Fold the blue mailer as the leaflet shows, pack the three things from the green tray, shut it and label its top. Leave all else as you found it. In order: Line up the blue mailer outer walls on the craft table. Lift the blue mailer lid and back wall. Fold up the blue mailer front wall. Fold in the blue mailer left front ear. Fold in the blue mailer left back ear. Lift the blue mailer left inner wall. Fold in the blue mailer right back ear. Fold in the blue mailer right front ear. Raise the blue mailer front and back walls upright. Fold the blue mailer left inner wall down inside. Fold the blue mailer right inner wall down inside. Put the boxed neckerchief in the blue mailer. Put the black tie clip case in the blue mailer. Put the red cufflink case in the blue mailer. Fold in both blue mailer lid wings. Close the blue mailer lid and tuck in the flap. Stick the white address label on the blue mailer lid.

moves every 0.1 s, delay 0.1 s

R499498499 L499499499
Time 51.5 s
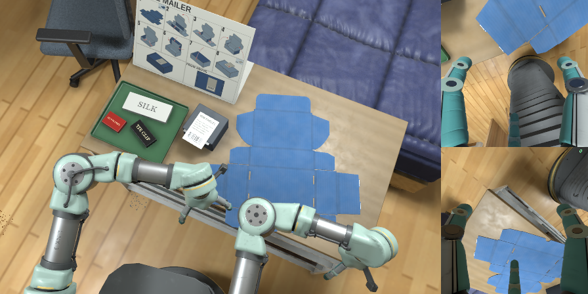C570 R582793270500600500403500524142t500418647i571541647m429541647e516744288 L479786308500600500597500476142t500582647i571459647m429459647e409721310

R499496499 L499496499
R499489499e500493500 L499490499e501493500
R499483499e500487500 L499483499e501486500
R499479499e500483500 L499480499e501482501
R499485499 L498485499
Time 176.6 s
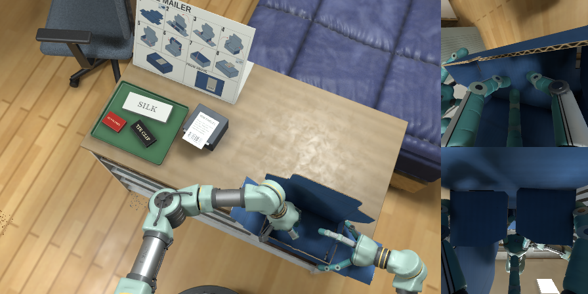C570 R575811284417540538446454430142t500401635i581549639m441534647e606793193 L549815292543587477412546511028t500533652i514492647m486492647e455773299

Rm499500500 L462451505499503493500t500488496i503498500
Rt500504503i495493504m504498501 L455452511498503492500t500493497i504498500m496498500e452486509
Rt500507504i491491506m509495501 L448456518498503489500t500498498i504498500m496498500e445493505
Rt500510505i488489507m513493501 L444463523498504488500t500501499i503498500
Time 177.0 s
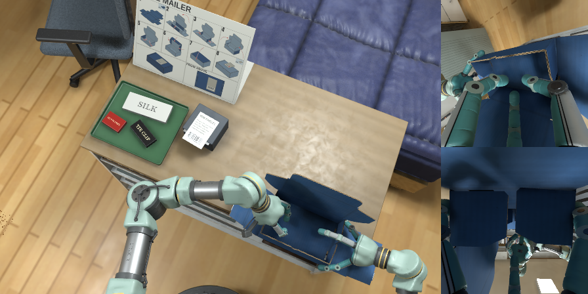C570 R575811284417540538446454429142t500401636i580549640m443533648e606793194 L537799294549583475416553513027t500523647i518490647m482490646e442767303

Rt500508505i490490506m508495501 L441472528498504485500t500503500i504498500m496498500
Rt499505503i495492504m500499500 L440481531498505484500t500504500i503498500m497498500
Rt499503502i498493503m495503500 L441491532498505482500t500505500i504497500m496497500
Rt499503501i499494502m493504499 L444501531498505480500i503498500m497498500
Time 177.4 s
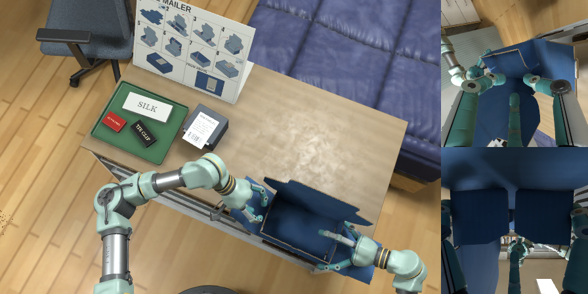C570 R575811284417541538446455429142t500402636i578548641m451528648e606793193 L517790304561573471427567516035t500526647i522487647m478487646e420767302

Rt499502501i500495501m494504499 L452512529498505479500t500505500i505497500m495497500
Rt499502501m495503499 L463520526498505478500
Ri500496501m496502499 L483525521499504479500t500505500i505497500m495498500
Ri500497501 L501526515499504480500t500503500
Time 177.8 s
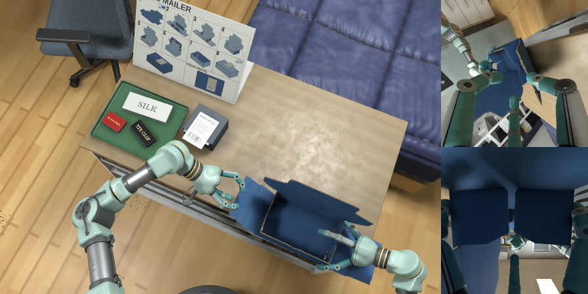C570 R575811284417541538446454429142t500401635i579547640m443533647e606793193 L502794314577553464450585517048t500532647i528484647m473484646e403779292

Rm498501500 L509519508500502486500i502499500m498499500
L507509503500501493500
Rt500502501m499501500
hold
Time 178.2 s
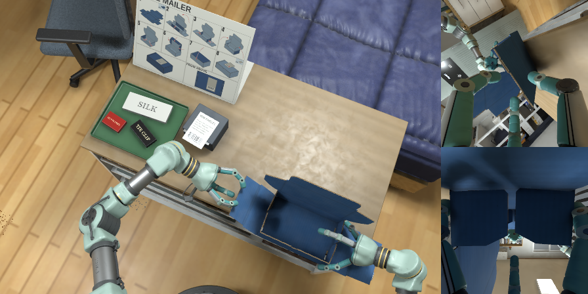C570 R575811284417541538446454429142t500401635i580548640m441534647e606793194 L504799317582543463461590518052t500534647i529483647m471483647e405786290

Ri499497501
Rt500505503i496494503m504498501 L500499499
R500499499t500507504i492492505m509495501
Rt500510505i489490506m512493501
Ri490490506 L501499499
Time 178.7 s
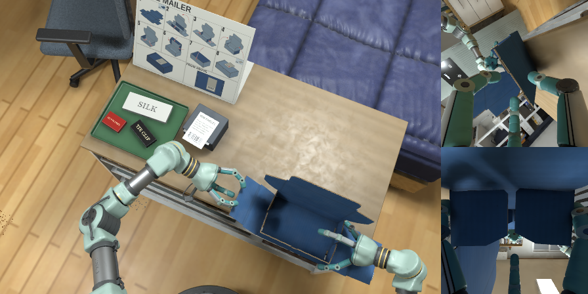C570 R575811284417541538446454429142t500402636i578548641m449530648e606793194 L504799316582543463461590518052t500534647i529483647m471483647e406785290

Rt499506503i494492504m502499500
Rt499503502i497493503m496502500
Rt499502502i499494503m493504500
Rt499502502i500495502m493504500
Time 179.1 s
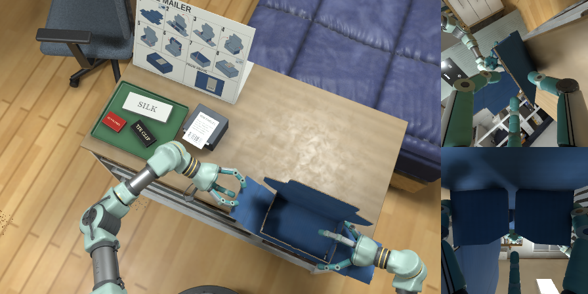C570 R575811284417541538446454429142t500402636i578548641m450529648e606793193 L505799317582543463461590518052t500534647i529483647m471483647e406786290

Rt499502501i499496501m494503499
Rt499502501i499496501m496502499
Rm497502499 L505499496
Ri500497501m498501499 L515499493
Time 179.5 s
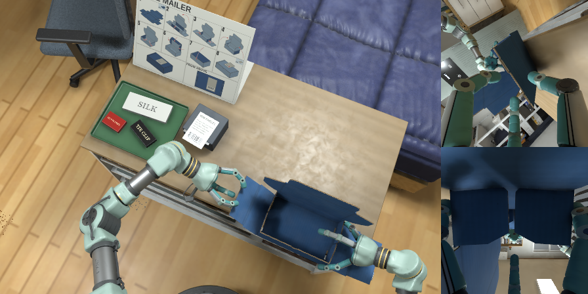C570 R575811284417541538446454429142t500401636i579548640m443533648e606793193 L505799317582543463461590518052t500534647i529483647m471483647e406786290

Rm498501499 L523495489499500498500
L526488488498500496500
Rt500501501i499498501 L524482488498500494500
Rt500499500i499500500m501500500 L523478489497500493500
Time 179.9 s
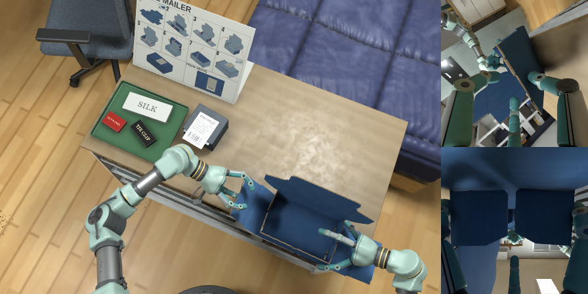C570 R575811284417540538446454429142t500401635i580548640m441534647e606793194 L512797313583541462463591517052t500534647i529483647m471483647e409787291

Rt500499499i501500499m500500501 L518480491497500494500
Rt500498498i503501498m498501501 L511487494498500496500
Rt500499498
Rm498501500
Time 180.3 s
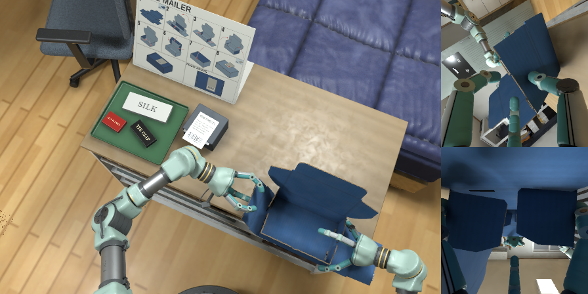C570 R575811284417540538446454429142t500397633i582551638m440535647e606793194 L518792311585535461468594514052t500534647i529483647m471483647e413788292

Rt500507505i498496502
Rt500513508i490491506m509495501
Rt500519511i481486510m519489502
Rt500521510i473481511m527485500
